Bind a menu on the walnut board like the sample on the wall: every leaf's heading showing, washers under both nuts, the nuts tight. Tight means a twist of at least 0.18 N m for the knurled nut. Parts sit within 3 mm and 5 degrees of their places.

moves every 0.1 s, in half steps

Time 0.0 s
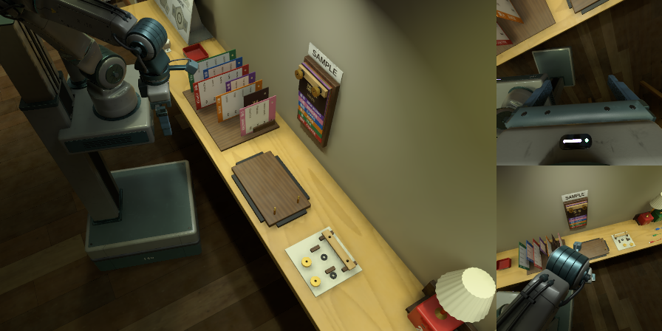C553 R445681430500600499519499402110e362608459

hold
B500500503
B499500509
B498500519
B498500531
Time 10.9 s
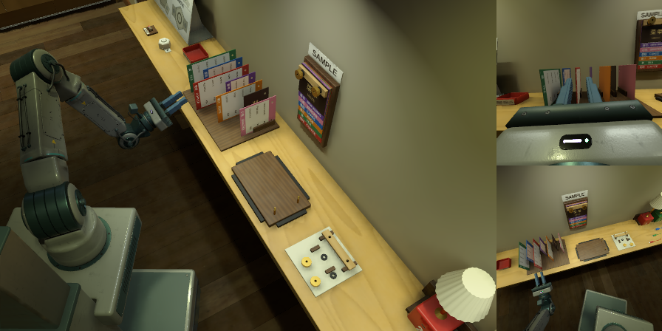C553 R441724497581468548550498414026e359663454

R492514506
hold
R500500500
hold
hold
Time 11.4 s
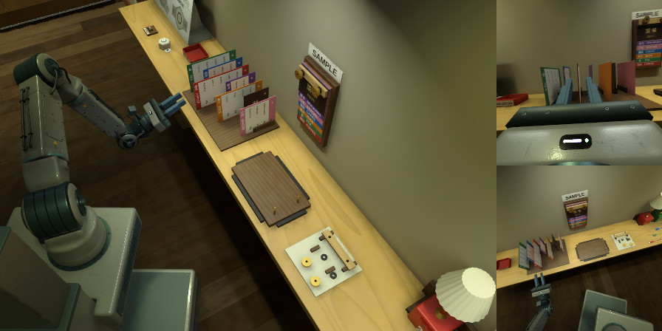C553 R440726497582466545548500412026e358666454

Re516494502
Re544482505
R502500500e566476507
Re578478508
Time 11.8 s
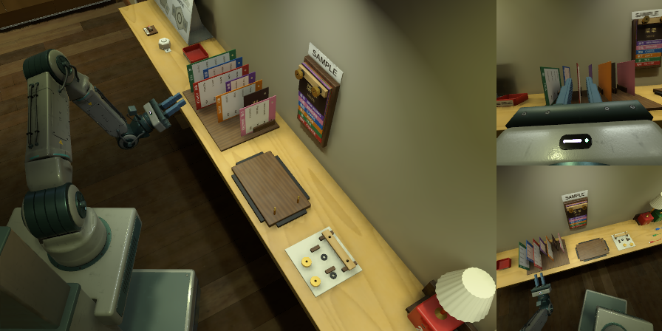C553 R440726497583466545548500412026e365663455

Re576480506
R502500500e576486504
Re558490501
hold
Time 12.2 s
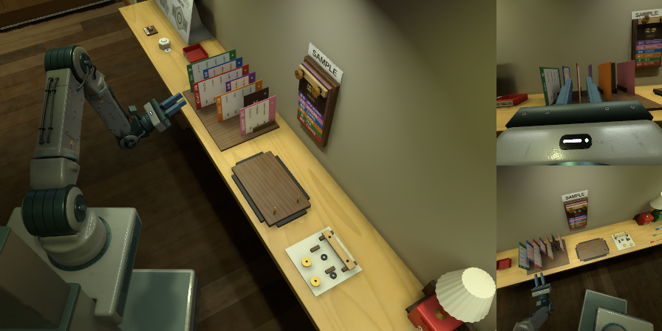C553 R440726497583466545548500412026e380660456

hold
R500502500500500500492
R508504504
R516508510
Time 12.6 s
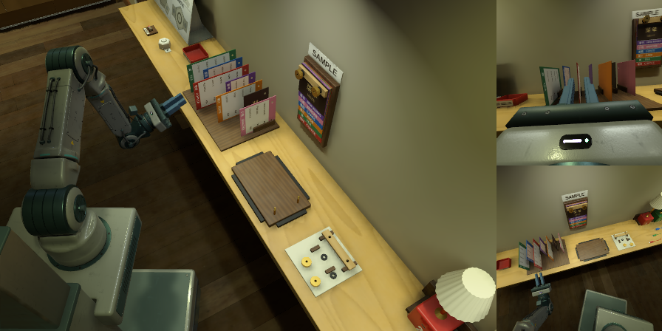C553 R441727498583466545548500412018e381660456

R528516521502498500500
R537520527502498502500
R543518529
R543514525
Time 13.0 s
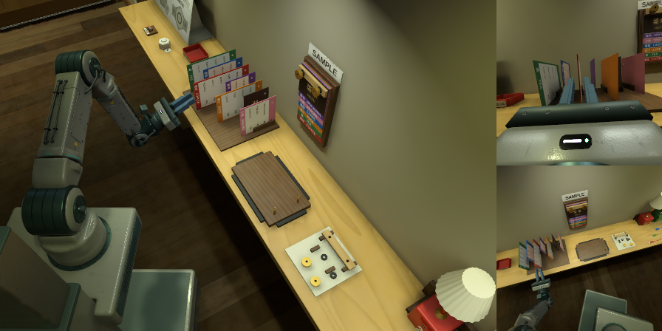C553 R448730503583466545548501413018e384665458

R541510523
R536506521
R528502515
R516502508
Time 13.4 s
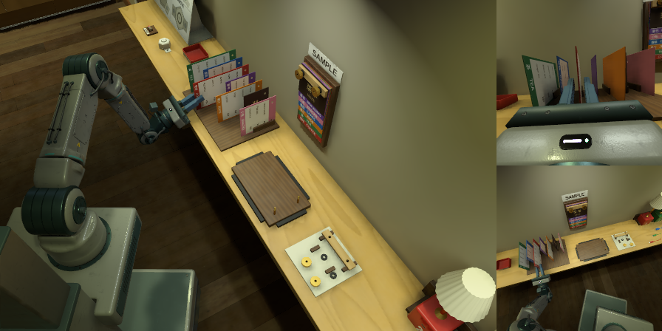C553 R455731507583466545548501412018e388667459

R508502504
hold
hold
R498500500502500500482
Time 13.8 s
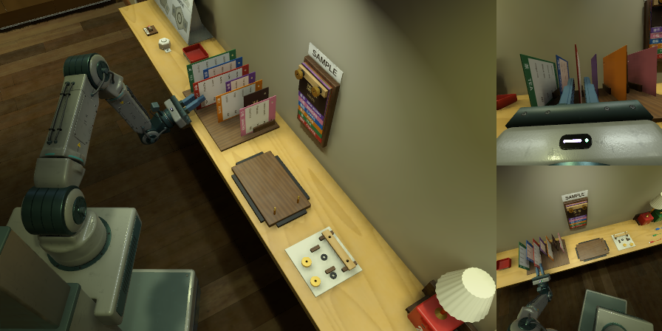C553 R455732507583466545549501413013e389668459

hold
R500500500
hold
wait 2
R500488498
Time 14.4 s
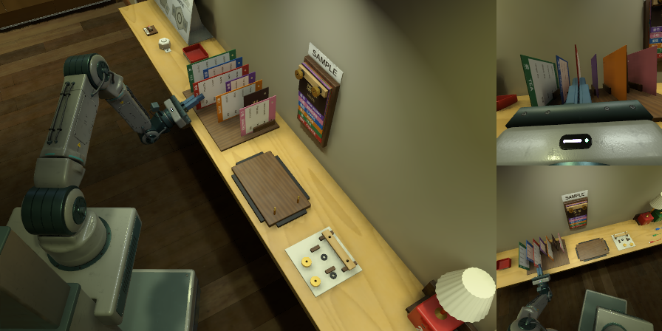C553 R455732507583466545548502413002e389668459

R498472498
R498446498
R498424498
R498404498
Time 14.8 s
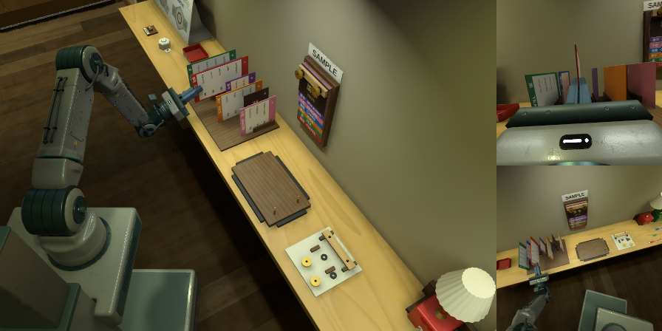C553 R455720507583466545549502413002e388659456

R496396498
R496394498e497410454
R496400498
R498422496
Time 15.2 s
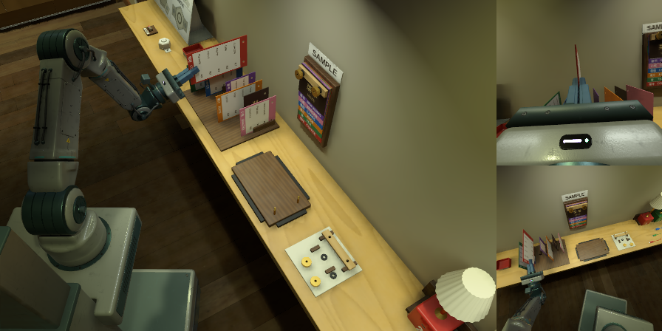C553 R454699507583466545549502413002e387642447

R498448498
R498476500
R500490500
hold
hold
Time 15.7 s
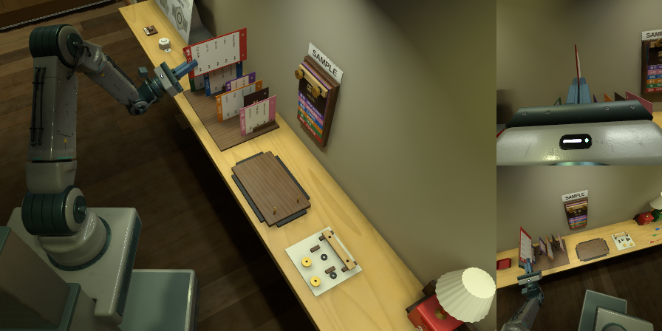C553 R454695506583466545549502413002e386637444

R504498494496502500500
R506498488492508500500
R513494474484514498500
R519494464478520498500
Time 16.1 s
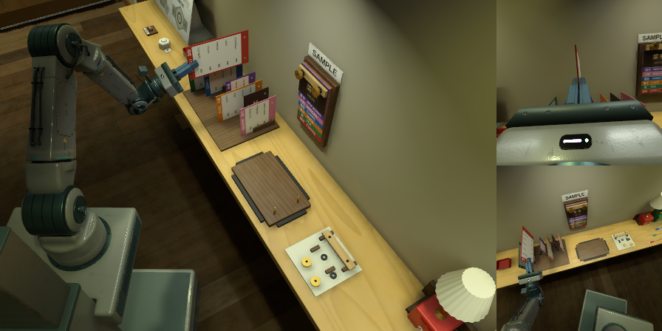C553 R455694504585468543544497410002e386635442

R523492455472524497500
R525492453472526497500
R525494453470526497500
R525492453470528497500
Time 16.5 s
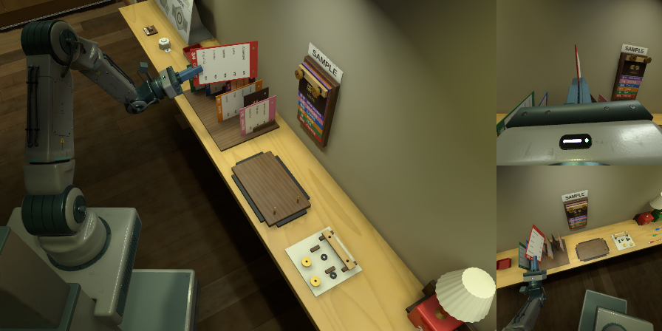C553 R460693495590474534528478407002e385631439

R525492453470528499500
R525492453472526499500
R525492453472526497500
R525492453470526497500
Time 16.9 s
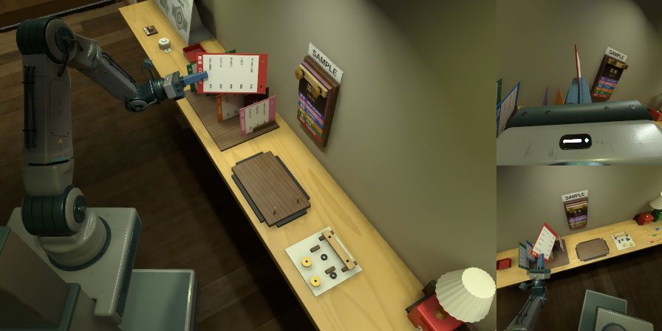C553 R465691485595478521511458410002e386628436

R527494455470526499500
R529496453472526501500
R529500453472526501500
R529502453472526503500
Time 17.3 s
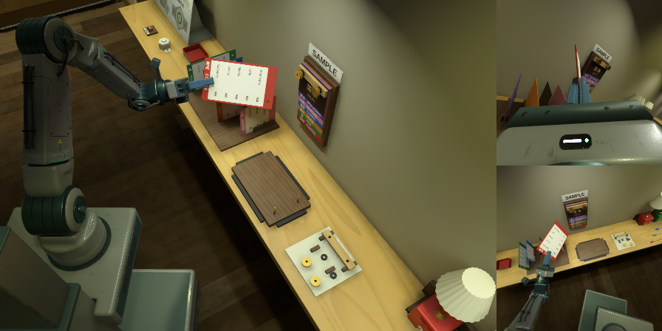C553 R471691476598481508495441420002e387626435

R529506451474526505500
R531508451474526507500
R533510451474526509500
R533512453474526511500
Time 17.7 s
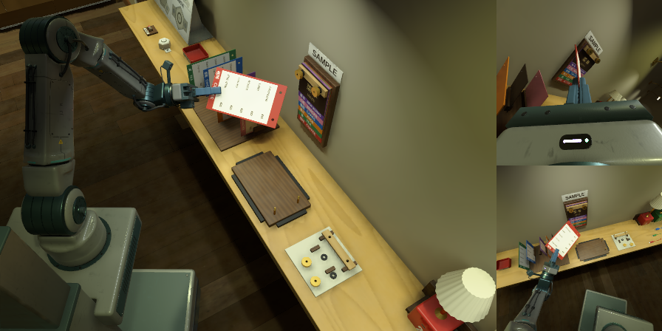C553 R477692466599486493485426434002e390626434

R533516451476526513500
R535518451476524515500
R535520449478524518500
R537524449478526520500
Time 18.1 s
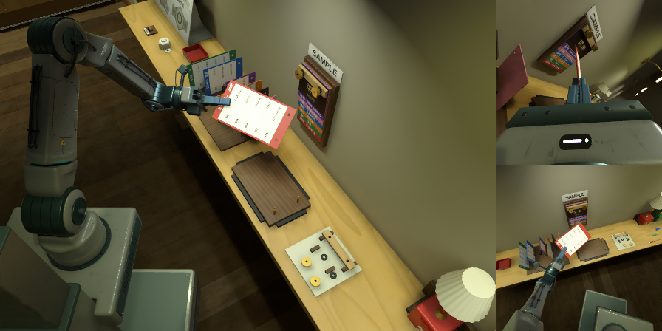C553 R484696456597494478483414451002e394626434

R537526451478526520500
R539526451478526520500
R539528449478526520500
R539528451480526520500
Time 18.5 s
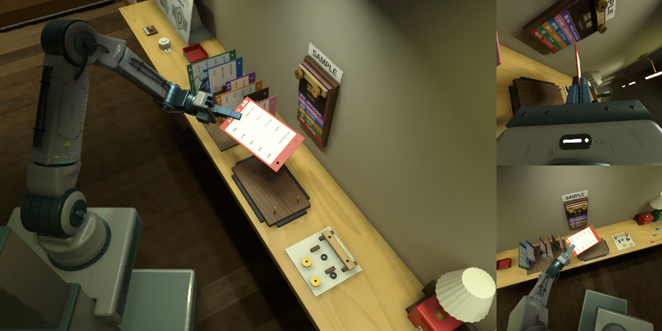C553 R492701446592502461488406468002e401628435

R537530453480526520500
R535534457480524520500
R531544465482520518500
R527556475486518516500
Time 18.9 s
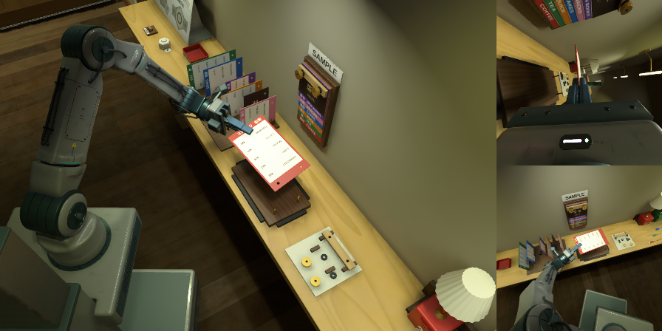C553 R499708438583507445497402483002e409634437

R518568486488514512500
R514576496490512510500
R508574502492510508500
R508566502494508506500
